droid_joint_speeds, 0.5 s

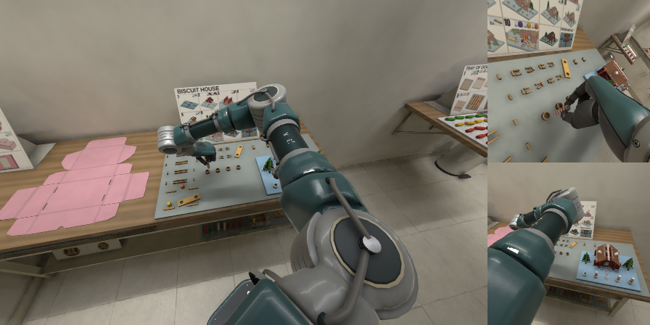R joints 90 38 -111 87 68 -100 144, 565 -261 100, 0 -3 -100, -5 -100 3, 0, tips 15 36 125, 16 58 125, 6 44 68, -10 40 60, -21 40 54. Torso joints 714. Base. Head -43 49. Camera 112 -56 632, 48 -45 -75, -68 -73 0

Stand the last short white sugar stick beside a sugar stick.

[0.04, 0.65, -0.05, 0.78, -0.19, -0.09, 0.13, 1.00, 0.000, 0.000, 0.000, 0.000, 0.000, 0.000, 0.000, 0.000, -0.003, 0.000, 0.003, -0.004, -0.001, 0.001, -0.002, 0.000, 0.000, 0.000, 0.000, 0.00, 0.00]
